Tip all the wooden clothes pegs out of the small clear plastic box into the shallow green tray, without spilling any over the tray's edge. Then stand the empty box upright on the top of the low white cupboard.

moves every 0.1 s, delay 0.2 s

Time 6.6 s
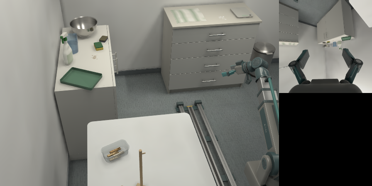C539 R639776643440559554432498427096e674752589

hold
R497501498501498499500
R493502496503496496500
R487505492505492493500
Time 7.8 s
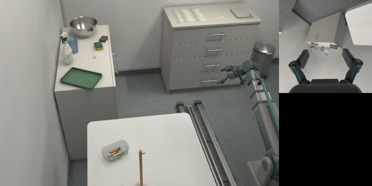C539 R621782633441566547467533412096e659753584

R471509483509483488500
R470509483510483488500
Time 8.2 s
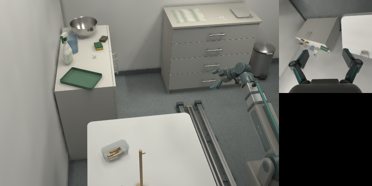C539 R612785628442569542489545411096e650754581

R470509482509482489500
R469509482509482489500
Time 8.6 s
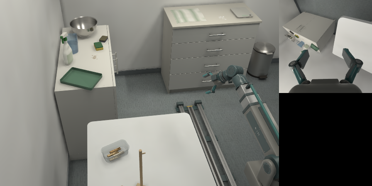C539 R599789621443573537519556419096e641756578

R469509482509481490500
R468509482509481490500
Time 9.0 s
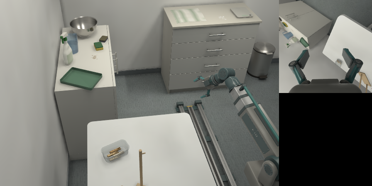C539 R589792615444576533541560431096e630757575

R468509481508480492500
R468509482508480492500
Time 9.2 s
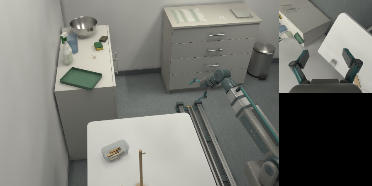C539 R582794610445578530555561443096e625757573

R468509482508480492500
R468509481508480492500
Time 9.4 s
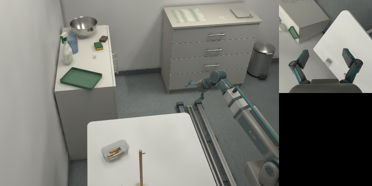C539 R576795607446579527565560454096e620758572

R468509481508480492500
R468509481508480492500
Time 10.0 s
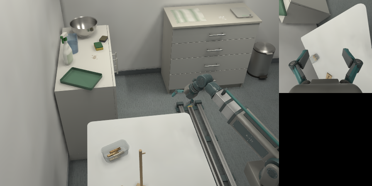C539 R558800597449583520584554492096e604760568

R468508482508479494500
R468509482507479494500
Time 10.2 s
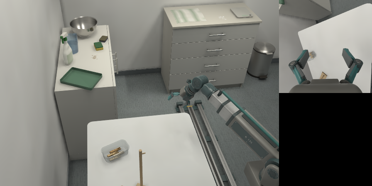C539 R552802594450585517586550506096e598761566

R469508482507479495500
R469508482507479495500
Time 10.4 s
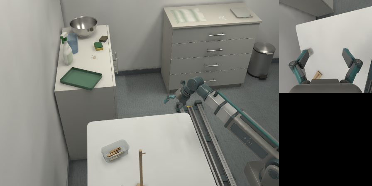C539 R546804591451586515586546520096e592761565

R469508482507479495500
R469508482507478495500
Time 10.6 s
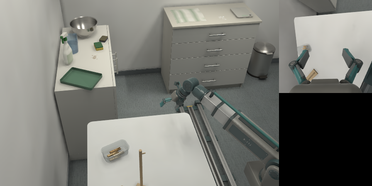C539 R542805588451586513585543530096e587762564

R469508482507478496500
R470508482507478497500
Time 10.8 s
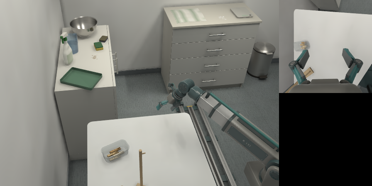C539 R535806584453588509580538547096e581762563

R470508482506478497500
R471508483506478497500
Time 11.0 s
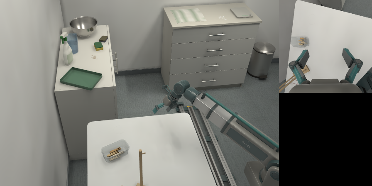C539 R531808582454588508575535556096e576763562

R471507483506478497500
R472507484506478497500
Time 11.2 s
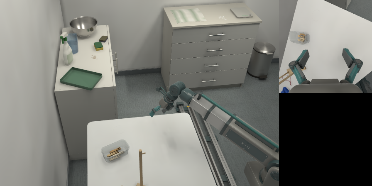C539 R524809578455589504565530570096e570764561

R472507484506478497500
R473508484506478498500
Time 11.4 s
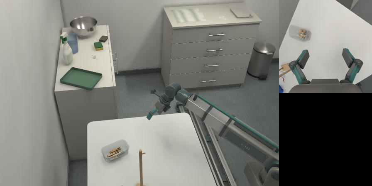C539 R520810575456590502557526578096e564765560

R473508484506478499500
R474507485506478499500
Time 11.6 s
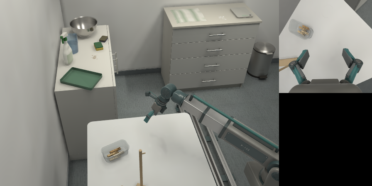C539 R514812572458591499543521588096e559765559

R475507485506478499500
R476507486505478499500
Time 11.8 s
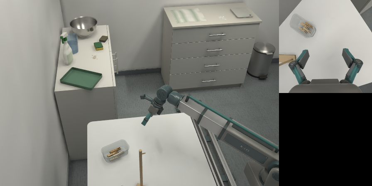C539 R510813570458591497534519592096e554766558

R476508486505477499500
R477507486505477499500
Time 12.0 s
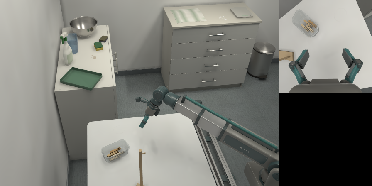C539 R505814567460591494521515597096e549767557

R477507487505477500500
R478507487505478501500
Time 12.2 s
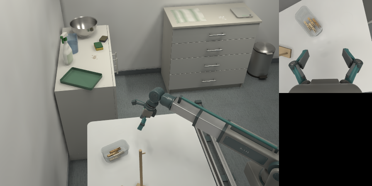C539 R501816565462592492506512599096e544768557

R478508487504478501500
R477509486504477501500
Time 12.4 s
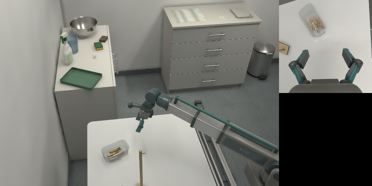C539 R496818562463592489488508599096e540769556

R476509486504477501500
R474511485504478501500
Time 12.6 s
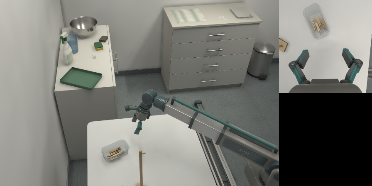C539 R492819559464592485474505596096e535770556

R473513484504479501500
R475515485503483501500
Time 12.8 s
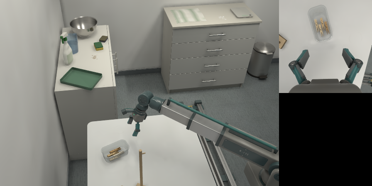C539 R487821557466593483461502592096e530772555

R479517487502489501500
R486514492
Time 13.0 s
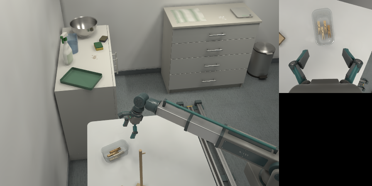C539 R483823555467593482453501588096e524774554

hold
hold
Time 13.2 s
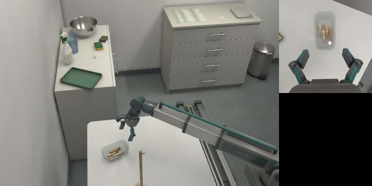C539 R480827553468593481449500586096e521776553

hold
R498507499
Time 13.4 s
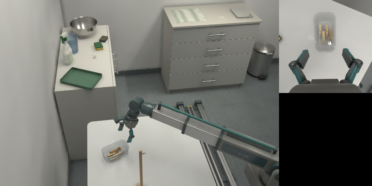C539 R480827553468593481449500586096e520777553

R496515497
R493526495
R492532494500501500500
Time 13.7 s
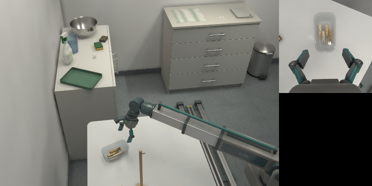C539 R479829552468593481449500586096e520779552

R491533494
R491530495
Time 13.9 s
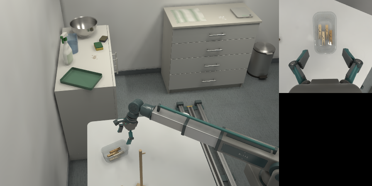C539 R478833551468593481449500586096e519784551

R491526495
R492522496
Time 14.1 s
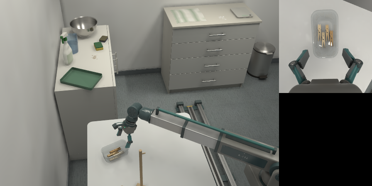C539 R476839550467593481450500587096e517789550

R493520496
R494518496
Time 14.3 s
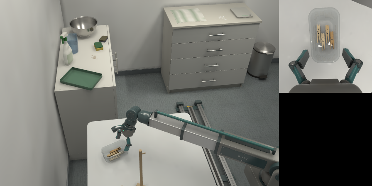C539 R474845549467593481450500587096e516793550

R495515497
R496511497
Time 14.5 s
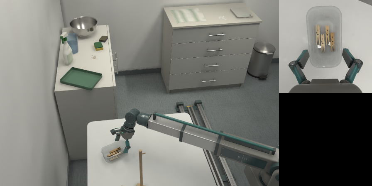C539 R473847549467593481450500587096e515795549

hold
hold
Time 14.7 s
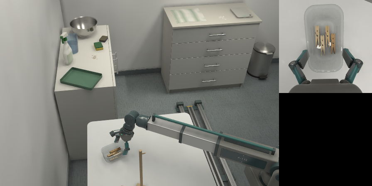C539 R473850548467593481450500587096e514798549

R500500500
R500500500500500500490
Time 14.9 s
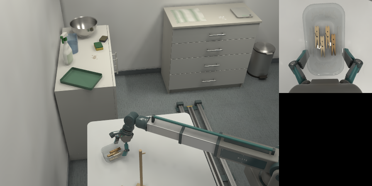C539 R472851548467593481450500587096e514798549

hold
hold
hold
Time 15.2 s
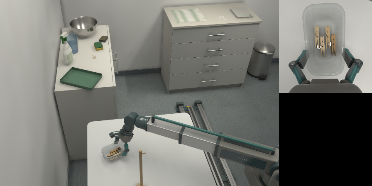C539 R472851548467593481450500587093e514798549

hold
hold
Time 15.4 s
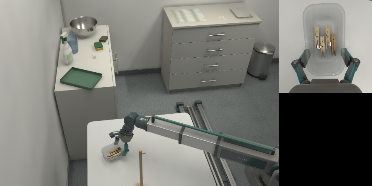C539 R472851548467593481450500587089e514798549

R500500500500500500496
hold
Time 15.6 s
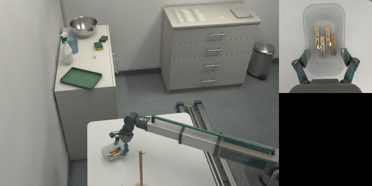C539 R472851548467593481450500587088e514798549

hold
R500495500
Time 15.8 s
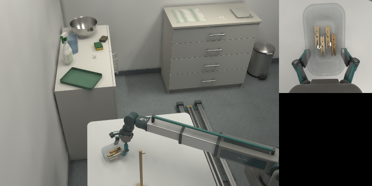C539 R472851548467593481450500587088e514798549

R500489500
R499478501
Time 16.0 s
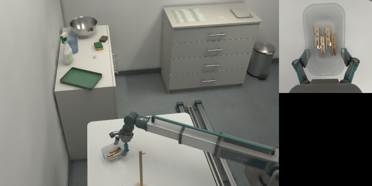C539 R472851548467593481450500587088e514798549

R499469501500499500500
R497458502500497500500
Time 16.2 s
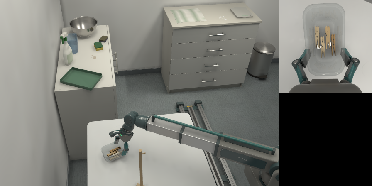C539 R472847548467593481450500587088e514795549

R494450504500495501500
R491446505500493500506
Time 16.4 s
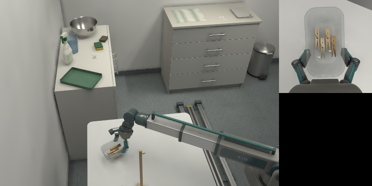C539 R472840548468593481449500586090e513789549

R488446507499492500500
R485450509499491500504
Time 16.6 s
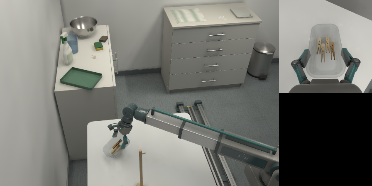C539 R470831549468593480445499584090e511780551

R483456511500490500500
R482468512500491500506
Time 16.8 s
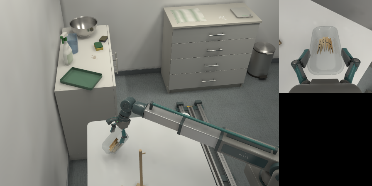C539 R467819551470593477440500580090e508772553

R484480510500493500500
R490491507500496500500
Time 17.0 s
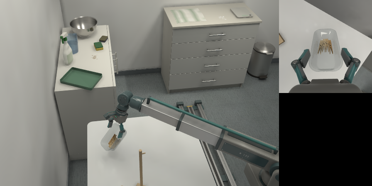C539 R464813553471593476435500576090e503765556

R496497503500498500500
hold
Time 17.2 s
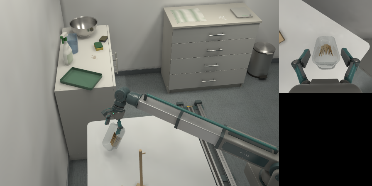C539 R462812554472593475433500575086e500763558

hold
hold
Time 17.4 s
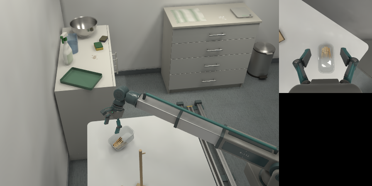C539 R462812555472593475433500574086e500763559

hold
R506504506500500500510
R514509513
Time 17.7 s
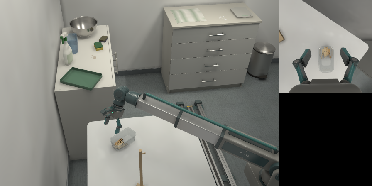C539 R462812555472593475433500574086e500763559

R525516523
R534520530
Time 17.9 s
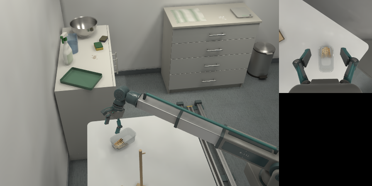C539 R464813557472593475433500574087e502764560

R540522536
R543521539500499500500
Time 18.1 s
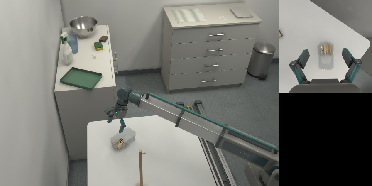C539 R470817561472593475433500574096e508768565

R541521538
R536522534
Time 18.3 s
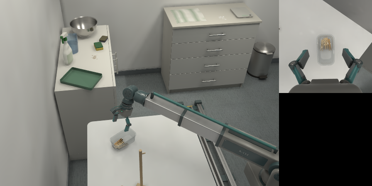C539 R479822570472592474433500574096e515771571

R525522523
R514520512
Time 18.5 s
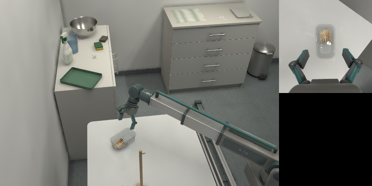C539 R486826576472592474432500574096e521775576

R505514504
hold
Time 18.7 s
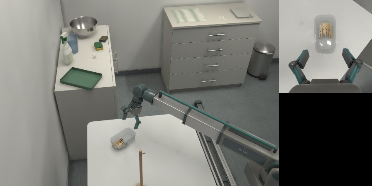C539 R488829578472592474432500574096e524778579

hold
hold
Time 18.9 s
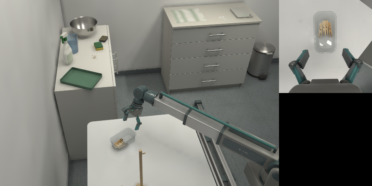C539 R488830578472592474432500574096e525780579

R498506498
R497513496
R495521494500501500500
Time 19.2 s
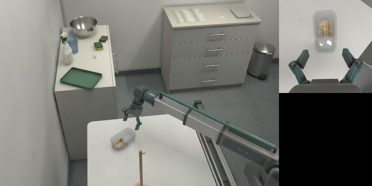C539 R488830578472593474432500574096e525780579

R494526493
R493527493
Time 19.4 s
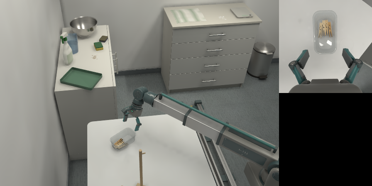C539 R487834577472593474432500574096e524783578

R493525493
R493522494
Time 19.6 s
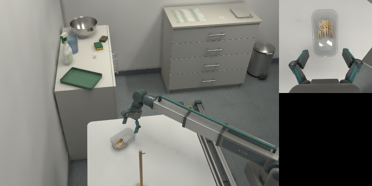C539 R486839576472593474433500574096e523788577

R494520494
R494518495
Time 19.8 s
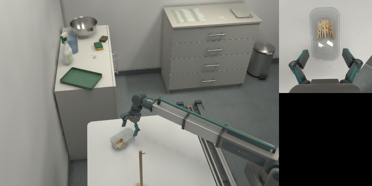C539 R485843575472593475433500574096e522791576

R495516495
R496513496
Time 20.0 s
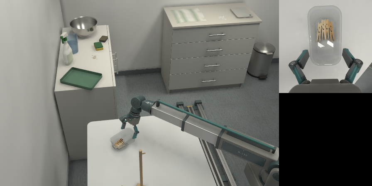C539 R484846574472593475433500574096e521794575

R498510497
R499505499
